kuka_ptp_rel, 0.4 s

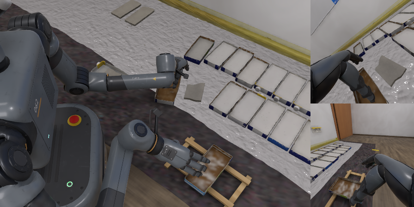R joints 27 36 -69 116 -17 -90 137, 522 -43 226, 50 33 -80, 66 -75 10, 96, tips 17 -13 122, 29 106 123, 6 107 125, -18 107 121. L joints 9 13 0 80 -26 -67 65, 575 436 102, 6 11 -99, -55 -83 -13, 96, tips 17 13 122, 29 -104 124, 6 -107 124, -13 -40 67. Torso joints 7. Camera 353 -541 1095, 7 64 -77, 99 -11 0

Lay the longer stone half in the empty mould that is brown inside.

R: PTP_REL {A1 0.00, A2 -0.03, A3 -0.04, A4 -0.06, A5 -0.02, A6 0.04, A7 0.02}
L: PTP_REL {A1 14.22, A2 0.67, A3 -3.70, A4 -23.60, A5 3.22, A6 -1.81, A7 15.98}
